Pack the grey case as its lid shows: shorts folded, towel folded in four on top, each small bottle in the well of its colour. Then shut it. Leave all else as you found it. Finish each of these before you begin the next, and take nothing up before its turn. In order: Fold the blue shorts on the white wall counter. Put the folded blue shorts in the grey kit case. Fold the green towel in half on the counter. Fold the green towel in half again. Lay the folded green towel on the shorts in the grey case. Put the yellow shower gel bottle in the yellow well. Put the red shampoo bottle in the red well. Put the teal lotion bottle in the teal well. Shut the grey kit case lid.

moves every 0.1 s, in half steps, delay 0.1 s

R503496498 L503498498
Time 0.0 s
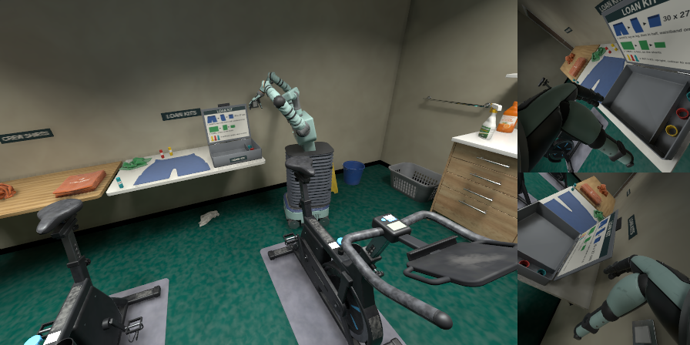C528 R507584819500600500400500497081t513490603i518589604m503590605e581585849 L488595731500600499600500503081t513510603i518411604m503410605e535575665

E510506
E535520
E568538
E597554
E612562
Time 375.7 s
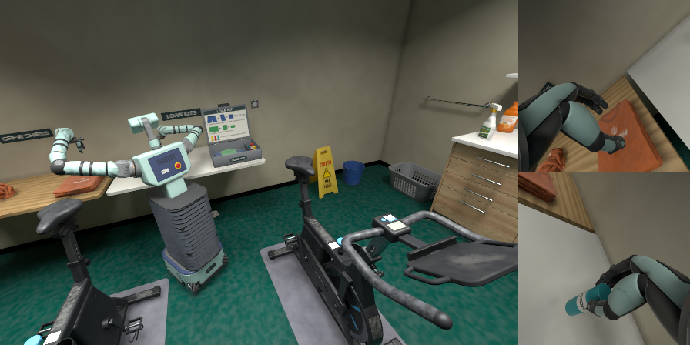C528 R261660713490599507418488555023t513520604i518555605m504556605e355630723 L170623617492599515542517411050t513492604i518429605m503430605e206617529

B493487484
B485474467
B478464453
B473457445
B472454442
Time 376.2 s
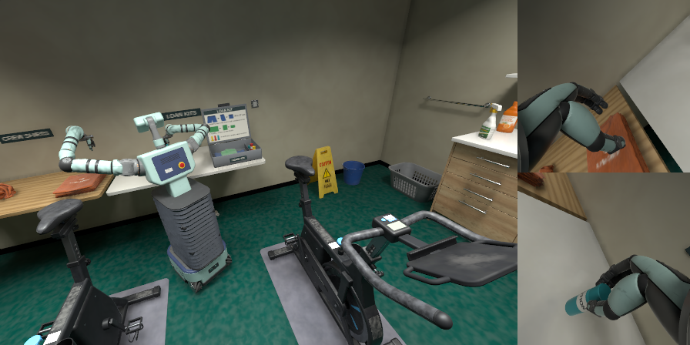C528 R284660723492599508423488563023t513520604i518555605m504556605e380630723 L183624636494598516534517408050t513492604i518429605m503430605e213617544

B473456444
R491496495500500500500 B477463452
B484474466
B492487483
B498491489
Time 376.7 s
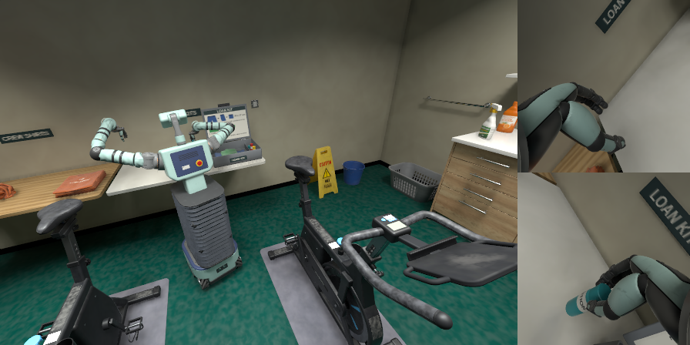C528 R337660736491599509437488576023t513520604i518555605m504556605e428630719 L222622670496599517516517403050t513492604i518429605m503430605e231617574

B499483480
B497469464
B495456450
B494448442
B494447440
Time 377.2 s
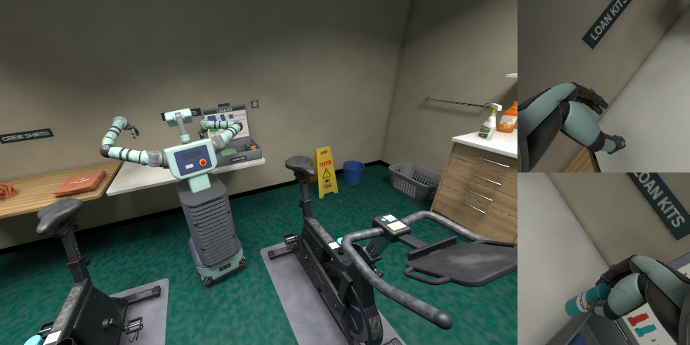C528 R362660744494599510445488583023t513520604i518555605m504556605e455630716 L240624691500598517505517402050t513492604i518429605m503430605e242617596

B495451444
B496460454
B497473469
B498488486
hold
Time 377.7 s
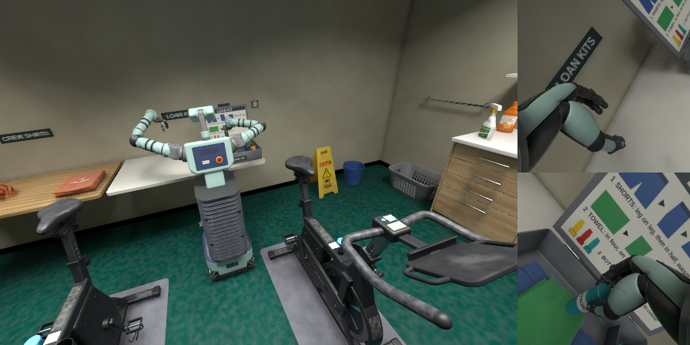C528 R415661753495599511462488592023t513520604i518555605m504556605e497630709 L285622723502599517486517402050t513492604i518429605m503430605e266617628

hold
hold
hold
hold
hold
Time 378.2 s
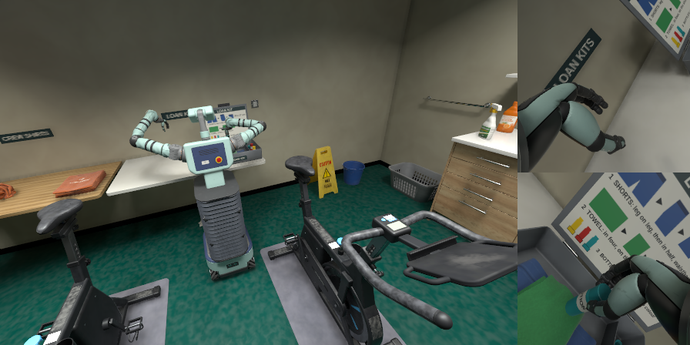C528 R415660752495599511463488592023t513520604i518555605m504556605e498630708 L285623723502599517486517403050t513492604i518429605m503430605e267617629

hold
hold
hold
R517498506500502500500
R536500517500504500500
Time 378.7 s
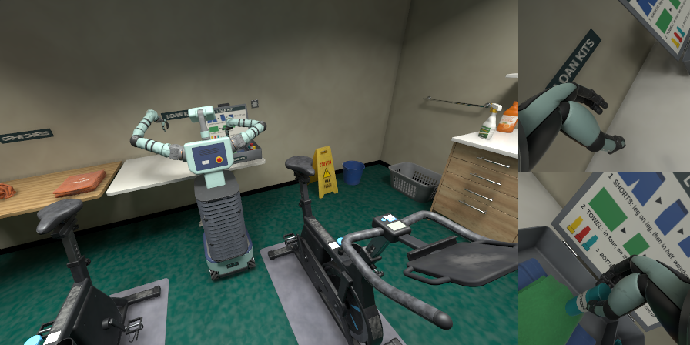C528 R415660752495599511462488592023t513520604i518555605m504556605e498630708 L285623723502598517486517403050t513492604i518429605m503430605e267617629

R557502530500504500500
R572504538500506500500
R577504540502508500500t500513497i499492498
R579504541502508500500t500515496i499491497
R578504538500508500500t501517495i499489497m500494498
